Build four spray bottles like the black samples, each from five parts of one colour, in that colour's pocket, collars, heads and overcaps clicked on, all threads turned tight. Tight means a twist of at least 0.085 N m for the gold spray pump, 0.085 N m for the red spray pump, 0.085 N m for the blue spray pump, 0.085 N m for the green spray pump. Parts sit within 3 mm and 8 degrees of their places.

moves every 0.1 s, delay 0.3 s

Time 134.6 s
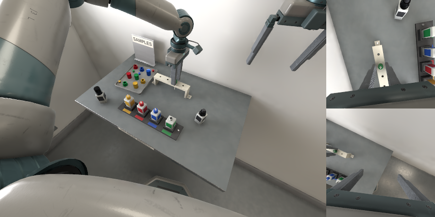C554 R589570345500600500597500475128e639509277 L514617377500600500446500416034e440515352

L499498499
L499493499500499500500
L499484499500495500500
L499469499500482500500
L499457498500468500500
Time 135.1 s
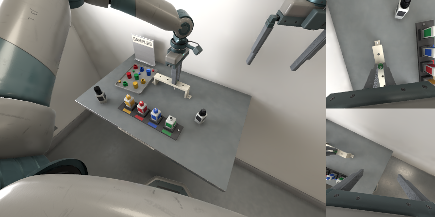C554 R590570345500600500597500475128e639509277 L514617377500600501446500416019e440515352

L498455492500459500500e501468487
L497461484499455500500e501465484
L495472470499449500500e502463482
L494480458499443500500e502461479
L493486450500437500500e504458475
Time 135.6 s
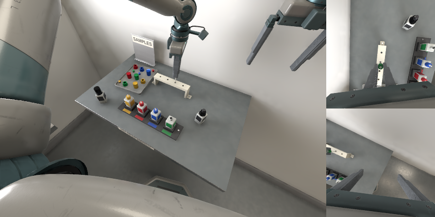C554 R589570345500600500597500475128e639510277 L514604376500600501478501402019e439507349

L492489447500434500500e508456471
L492491446499432500500e513455468
L492492445499430499500e518453463
L492493443499428499500e523452458
L491493441499427500500e529451450
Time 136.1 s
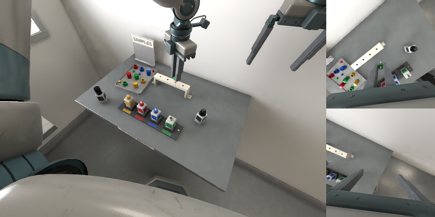C554 R590570345500600500597500475128e640509277 L512597359500600501557501418019e440489340

L490494438499428500500e533453445
L490495437499431500500e536457441
L490500443500440500500e533468449
L492505455500454500500e525481466
L494509470499470500500e516494486
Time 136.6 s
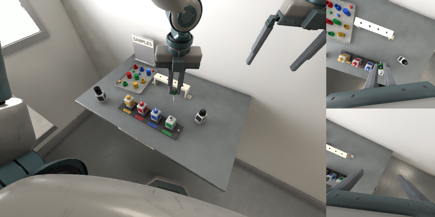C554 R590570346500600500597500475128e639510277 L509595335500600501600500505019e450468320

L496510484499483499500e508502501
L498508494
hold
hold
L499499498500500500500
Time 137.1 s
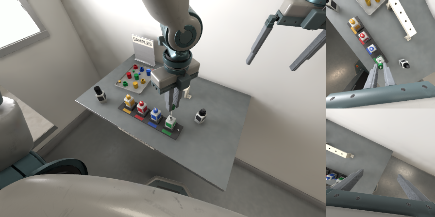C554 R589570346500600500597500475128e639510278 L506597321500600500583500555019e460459306

hold
hold
hold
hold
hold
